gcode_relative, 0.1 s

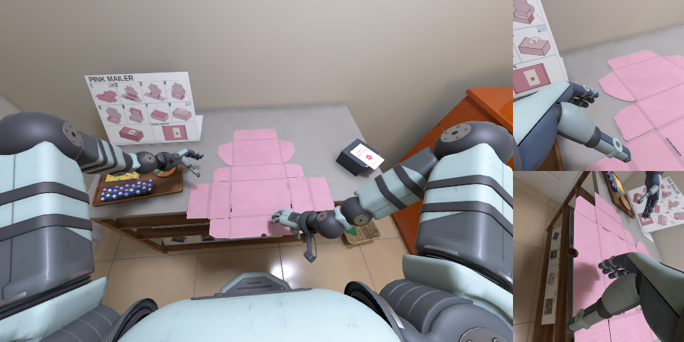R 316 -119 842, -2 -1 -100, 63 78 -2, 81, tips 13 -11 103, 18 89 104, 4 90 105, -11 90 102. L 569 185 898, -8 -65 -75, -99 -2 13, 81, tips 13 11 103, 18 -89 104, 4 -89 105, -11 -90 102. Base. Head -4 56. Camera 126 -5 1493, 56 -4 -83, -7 -100 0

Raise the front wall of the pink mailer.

T1 G91 G1 X-2.0 Y3.5 Z-8.8 A0.1 B0.2 C0.6 S80.6
T2 G91 G1 X4.6 Y-0.3 Z1.4 A-3.6 B1.2 C1.4 S80.6
